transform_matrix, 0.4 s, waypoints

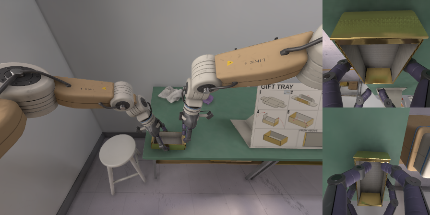R 429 -100 69, -1 4 -100, -100 0 1, 16, tips 0 -17 146, 0 16 147. L 436 -23 23, -3 -51 -86, 100 -2 -2, 69, tips 0 47 146, 0 -39 147. Base. Camera 122 1 466, 79 1 -61, 1 -100 0
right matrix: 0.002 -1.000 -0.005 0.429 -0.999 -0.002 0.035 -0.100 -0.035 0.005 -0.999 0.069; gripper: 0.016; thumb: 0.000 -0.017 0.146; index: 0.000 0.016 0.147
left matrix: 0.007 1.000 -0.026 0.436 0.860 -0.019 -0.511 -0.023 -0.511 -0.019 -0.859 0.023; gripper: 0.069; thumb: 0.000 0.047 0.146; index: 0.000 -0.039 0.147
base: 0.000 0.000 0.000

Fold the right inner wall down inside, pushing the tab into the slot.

right matrix: -0.017 -1.000 -0.006 0.437 -0.999 0.017 0.036 -0.098 -0.035 0.006 -0.999 0.057; thumb: 0.000 -0.016 0.146; index: 0.000 0.017 0.147
left matrix: 0.006 1.000 -0.026 0.435 0.860 -0.019 -0.510 -0.023 -0.511 -0.019 -0.860 0.023; gripper: 0.054; thumb: 0.000 0.038 0.146; index: 0.000 -0.026 0.145
